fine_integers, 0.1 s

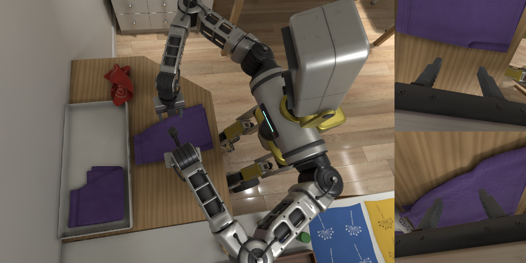R 379 -197 865, 1 17 -99, -100 7 0, 70. L 398 -4 930, -3 -18 -98, -99 14 0, 70. Base. Camera 457 139 1688, -18 -28 -94, -94 34 8
37929,-19734,86472,-20572,21989,1751,7000,39845,-353,93011,19614,-22693,1764,6996,0,0,0

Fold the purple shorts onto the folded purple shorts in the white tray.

37389,-19651,86407,-20075,22015,2066,7000,39180,-2711,91048,19385,-22448,2122,6996,21,1,3
